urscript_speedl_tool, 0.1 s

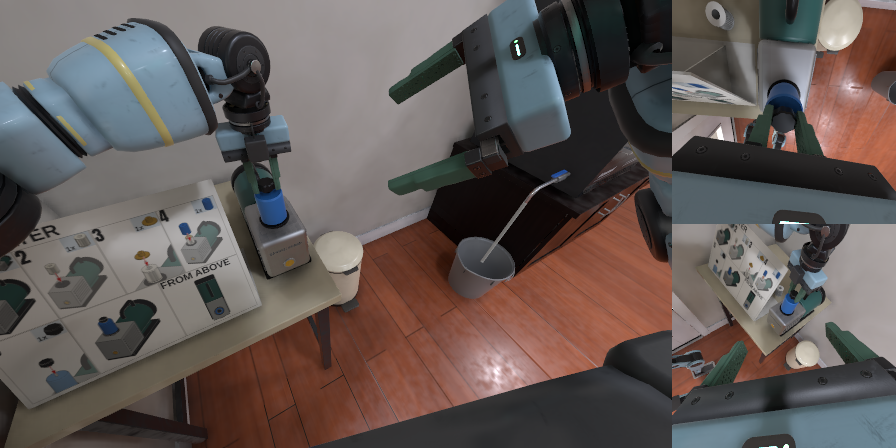R 71 121 249, -68 64 35, 8 -42 91, 110. L -138 293 391, -1 100 1, 94 0 33, 30. Base. Head -12 46. Camera 1305, 0 72 69, 100 0 0

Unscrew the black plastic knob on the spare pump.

speedl(in_tool([0.000, 0.000, 0.000, 0.00, 0.00, 0.00]), a=5) # right
rq_move(0) # right
speedl(in_tool([0.001, -0.004, 0.000, 0.02, 0.00, -2.10]), a=5) # left
rq_move(255) # left
set_base([0.000, 0.000, 0.00])
set_head([0.00, 0.00])
